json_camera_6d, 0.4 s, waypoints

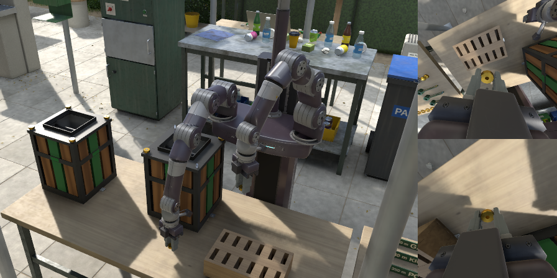R -156 444 1701, -2 86 51, -74 -35 57, 29. L 122 172 1460, -3 86 51, -53 -45 72, 29. Base. Camera 1323, 2 -86 -51
{"right": {"position": [-0.156, 0.444, 1.701], "rotation": [-0.670, 0.363, -0.648, -0.742, -0.354, 0.569], "gripper": 0.029}, "left": {"position": [0.122, 0.172, 1.460], "rotation": [-0.848, 0.247, -0.469, -0.529, -0.452, 0.719], "gripper": 0.029}, "base": [0.000, 0.000, 0.000]}

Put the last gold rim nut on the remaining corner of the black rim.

{"right": {"position": [-0.155, 0.358, 1.648], "rotation": [-0.632, 0.388, -0.670, -0.774, -0.338, 0.535], "gripper": 0.000}, "left": {"position": [0.124, 0.165, 1.472], "rotation": [-0.843, 0.251, -0.475, -0.536, -0.450, 0.714], "gripper": 0.019}, "base": [0.000, 0.000, 0.000]}
